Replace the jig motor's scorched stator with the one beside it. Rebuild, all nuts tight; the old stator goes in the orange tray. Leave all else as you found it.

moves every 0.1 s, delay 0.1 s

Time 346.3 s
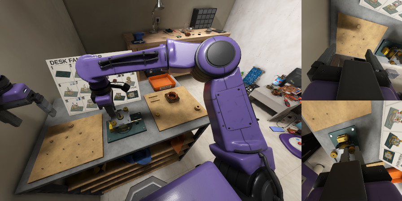C545 R459592324501600500475500597021e541527313 L400576305500600500592500538094e422505225 E477546

R499500499499422500500
R499500499499421500500
R499500498499421500500e500533519
R500500498499421500500
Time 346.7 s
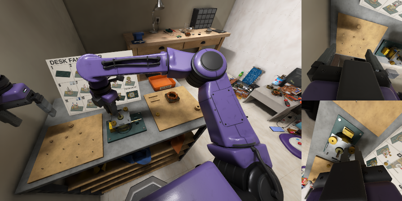C545 R459592324500600501406500535021e543536320 L400576305500600500592500538094e422505225 E477546

R500500499499421500500e498535516
R500500499499421500500
R501500499499421500500e495536513
R501500499499422500500
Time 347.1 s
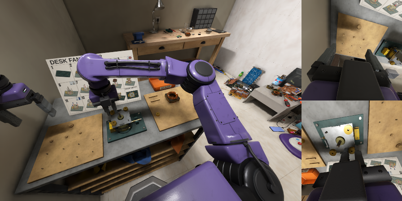C545 R459592324500600500412500452021e542546326 L400576305500600500592500539094e423505225 E477546

R501500499500422500500
R501500499500421500500e493534507
R501500499499421500500
R501500499499421500500
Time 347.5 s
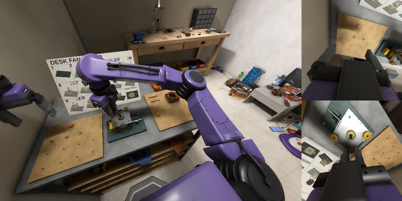C545 R459592324500600500478500402021e540557329 L400576305500600500592500538094e423505225 E477546

R501500500499422500500e490532502
R501500500499422500500
R500500500499422500500
R500500500500425500500
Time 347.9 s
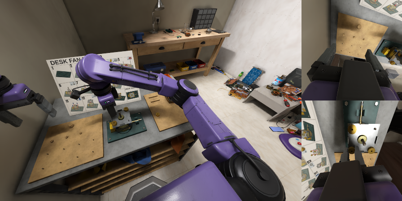C545 R459592324500600500559500420021e537567330 L400576305500600500592500538094e422505225 E477546

R500500500500445500500
R500500500500468500500
hold
hold
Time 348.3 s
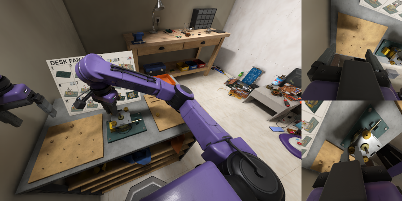C545 R459593324500600500593500463021e535573329 L400576305500600500592500538094e422505226 E477546

hold
hold
R500500501500506500510e499502500
R500500501500514500500
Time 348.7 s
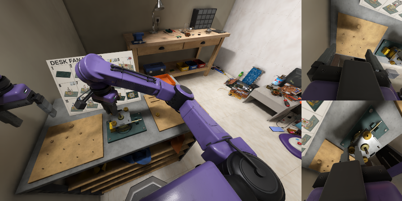C545 R459592324500600500594500467022e535573329 L400576305500600500592500538094e422505226 E477546

R500500500500533500500
R500500499500553500500
R500500499500567500500
R500500500500574500500e511473501
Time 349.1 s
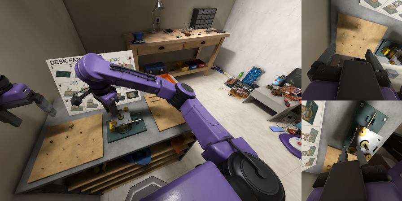C545 R459592323500600500581500442031e536571329 L400576305500600500592500538094e422505225 E477546

R500499501500576500500
R500499501500577501500e509470498
R500499501500577501500
R500500500500577501500e509471496
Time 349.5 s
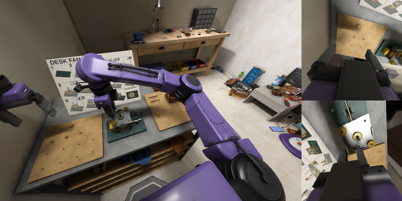C545 R459592324500600500503500400031e539561329 L400576305500600500592500539094e422505225 E477546

R500500500500577500500
R500500500500577500500e506468492
R500499500500577500500
R500499500500577500500e505469489
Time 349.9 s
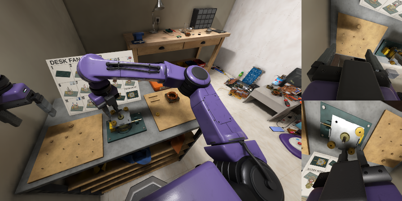C545 R459592323500600500427500431031e541552328 L400576305500600500592500538094e422505225 E477546

R500499500500577500500
R500500500500578500500e502470486
R500500500500578500500
R500499500500577500500e500471483
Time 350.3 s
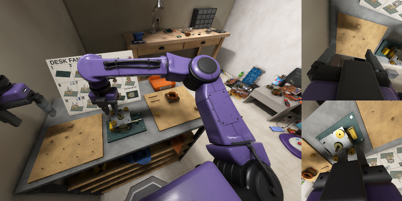C545 R459592323500600500400500509031e543542324 L400576305500600500592500538094e422505225 E477546

R500499500500577500500
R501499501500577500500e498472480
R501500501500577500500
R500500500500577500500e495473477
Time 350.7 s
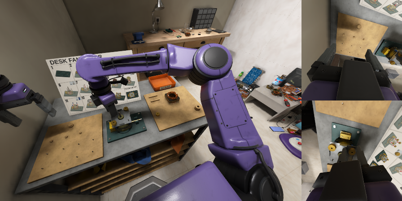C545 R459592323500600500432500573031e542532318 L400576305500600500592500539094e422505225 E477546

R500499500500578500500
R500499500500578500500
R500499501500578500500e491476471
R500499501500577500500
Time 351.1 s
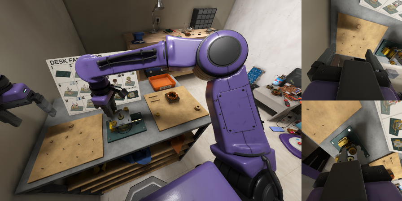C545 R459592323500600500510500600031e541523310 L400576305500600500592500538094e422505225 E477546

R500500500500577500500
R500500500500577500500e487482469
R500500500500577500500
R500499500500577500500
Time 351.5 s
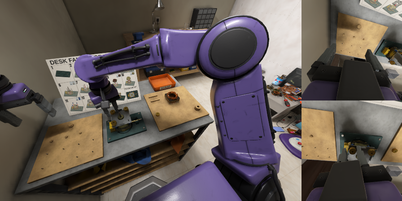C545 R459592323500600500587500550031e537516300 L400576305500600500592500539094e422505225 E477546

R500499501500577500500
R500499501500573500500e484491468
R500499501500554500500
R500500500500531500500
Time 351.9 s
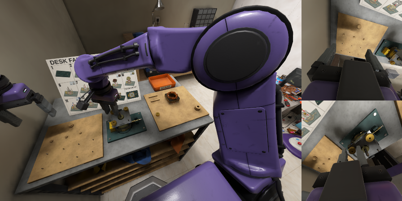C545 R459592324500600500596500471031e531512290 L400576305500600500592500538094e422505226 E477546

hold
R501500500
hold
hold
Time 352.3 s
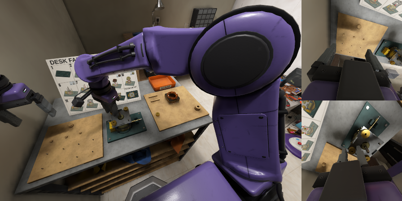C545 R459592324500600500589500454031e530512286 L400576305500600500592500538094e422505225 E477546

R500500500500500500469
hold
hold
hold
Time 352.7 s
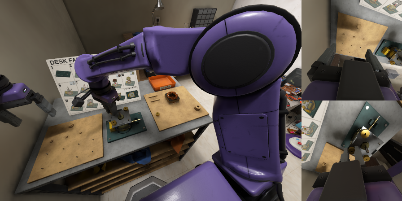C545 R459592324500600500589500454021e530512286 L400576305500600500592500538094e422505225 E477546

R500500500500496500500
R500500500500476500500
R500500500500453500500
R500500500500435500500e515508530
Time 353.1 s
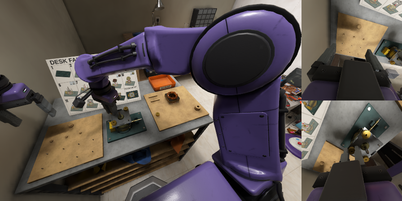C545 R459592324500600500594500465021e530512287 L400576305500600500592500538094e422505225 E477546

R499500500500426500500
R499500500500423500500
R499500500500422500500e516517536
R499500500500422500500
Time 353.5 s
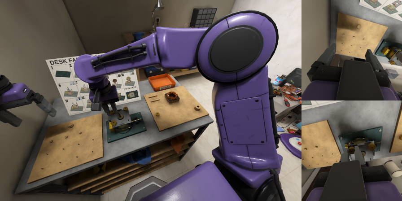C545 R459592323500600500591500542021e535514296 L400576305500600500592500538094e422505225 E477546

R499500500499422500500
R499500500499422500500e512524533
R499500500499422500500
R499500500499421500500e509528531
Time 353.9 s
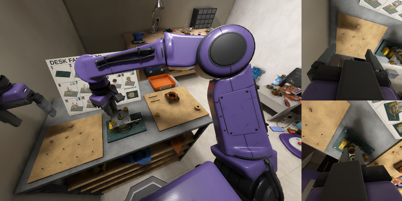C545 R459592324501600500528500596021e539520306 L400576305500600500592500538094e422505225 E477546

R499500500499421501500
R499500499499421501500e506530527
R499500499499422501500
R499500499500422500500e503532523
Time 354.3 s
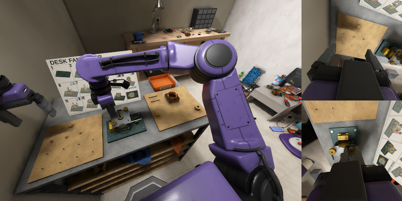C545 R459592324500600500455500589021e542529315 L400576305500600500592500538094e422505225 E477546

R499500499500422500500
R499500499500421500500
R500500499499421500500e499533517
R500500499499421500500
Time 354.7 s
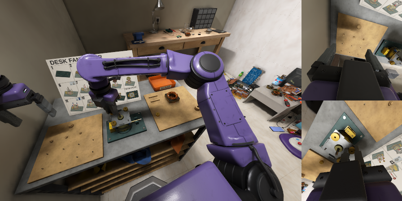C545 R459592324500600501403500525021e543538322 L400576305500600500592500538094e422505225 E477546

R500500499499421500500e497535514
R500500499500421500500
R501500499500421500500e494535511
R501500499500422500500
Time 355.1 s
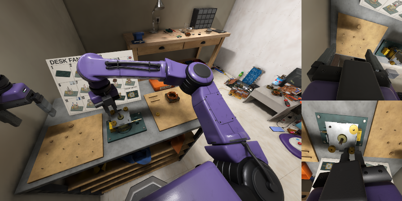C545 R459592324500600500424500435021e542548326 L400576305500600500592500539094e422505225 E477546

R501500499500422500500
R501500499500422500500e490533505
R501500499500421500500
R500500500499421500500
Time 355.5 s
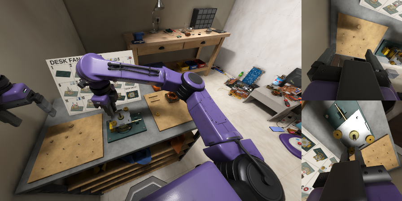C545 R459592324500600500489500401021e540559329 L400576305500600500592500538094e422505225 E477546

R500500500500421500500e487532500
R500500500500421500500
R500500500500425500500
R500500500500446500500
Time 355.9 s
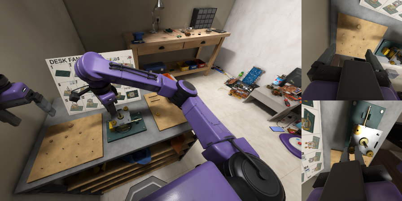C545 R459591324500600500568500427021e536568329 L400575305500600500592500539094e423505225 E477546

R500500500500469500500
R500500500500487500500
hold
hold
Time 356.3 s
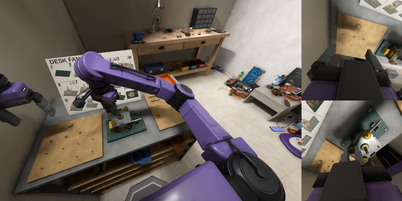C545 R459591324500600500594500466021e535572329 L400575305500600500592500539094e422505225 E477546

hold
R500500500500506500510
R500500500500514500500
R500500500500534500500e503492501
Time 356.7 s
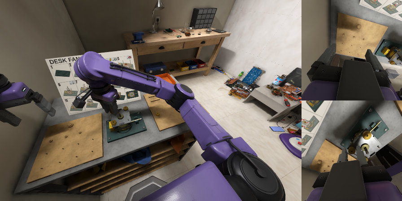C545 R459591323500600500593500464031e535572329 L400575305500600500592500538094e422505225 E477546

R500500500500553500500
R500500500500567500500
R500500500500573500500
R500500500500576501500e511471500
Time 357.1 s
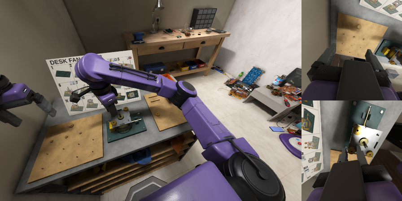C545 R459592323501600500561500420031e536569329 L400576305500600500592500538094e422505225 E477546

R500499501500577501500
R500500501500577501500e510471497
R500499500500577500500
R500500500500577500500e507470494
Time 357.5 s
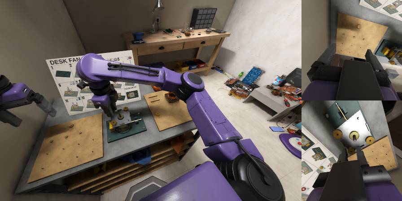C545 R459592323500600500492500400031e540559329 L400576305500600500592500538094e422505225 E477546

R500499500500577500500
R500500500500577500500
R500500500500577500500e505469489
R500499500500577500500
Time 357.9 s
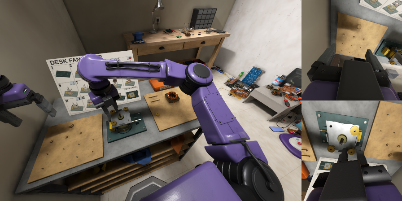C545 R459592323500600500415500448031e542549327 L400576305500600500592500538094e422505225 E477546

R500499500500577500500e503470486
R500499500500578500500
R501499501500578500500e500471483
R501500501500578500500
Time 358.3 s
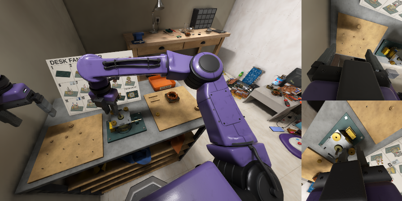C545 R459592323500600500404500529031e543539322 L400576305500600500592500538094e422505225 E477546

R501500501500577500500e498472480
R500500500500577500500
R500499500500577500500e494473476
R500499500500577500500
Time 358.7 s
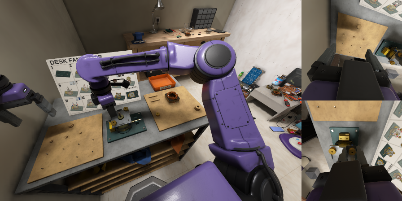C545 R459592324500600500458500591031e542530316 L400576305500600500592500539094e422505225 E477546

R500499500500577500500e492475473
R500499500500577500500
R500499500500578500500e489478471
R500500500500578500500
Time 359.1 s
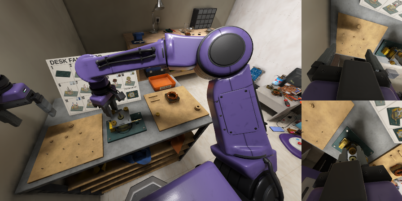C545 R459592323500600500540500592031e540521308 L400576305500600500592500539094e422505225 E477546

R500500500500577500500
R500500501500577500500
R500499501500577500500e484486467
R500499501500577500500
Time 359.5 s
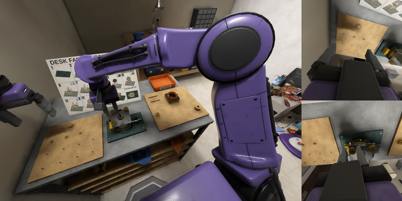C545 R459592323500600500591500541031e536515297 L400576305500600500592500538094e422505225 E477546

R500499500500573500500e486492473
R500500500500554500500
R500500500500531500500
hold
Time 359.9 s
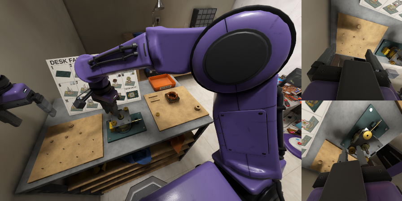C545 R459592324500600500592500460031e531512288 L400576305500600500592500538094e422505226 E477546

hold
hold
hold
R500499500500500500470
hold
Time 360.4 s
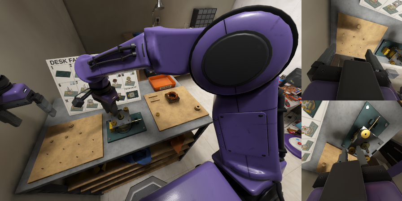C545 R459592324500600500589500454031e530512287 L400576305500600500592500538094e422505225 E477546

hold
hold
R500500500500496500500
R500500500500476500500e507503512
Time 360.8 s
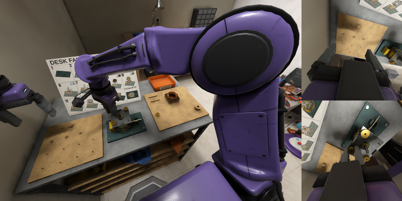C545 R459592324500600500589500454021e530512287 L400576305500600500592500538094e422505225 E477546

R500500500500453500500
R500500500500435500500
R500500500500426500500e517512534
R500500500500423500500
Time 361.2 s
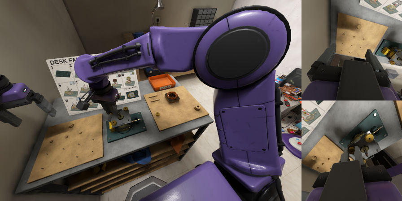C545 R459592323500600500600500491021e533513292 L400576305500600500592500538094e422505225 E477546

R499500500500422500500
R499500501499422500500e514521535
R499500500499422500500
R499500500499422500500e512526534
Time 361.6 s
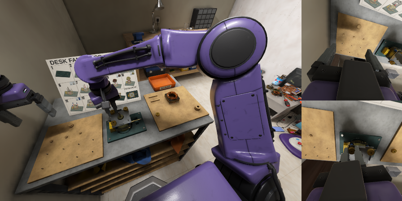C545 R459592323500600501573499568021e538518302 L400576305500600500592500538094e422505225 E477546

R499500500499422500500
R499500500499421500500
R499500499499421500500e507529528
R499500499499421501500
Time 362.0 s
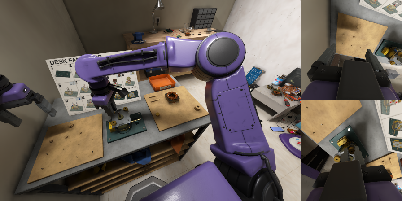C545 R459592324501600500497500600021e541525312 L400576305500600500592500538094e422505225 E477546

R499500499499422501500e504532525
R499500499499422500500
R499500499499422500500e501533520
R499500498499421500500
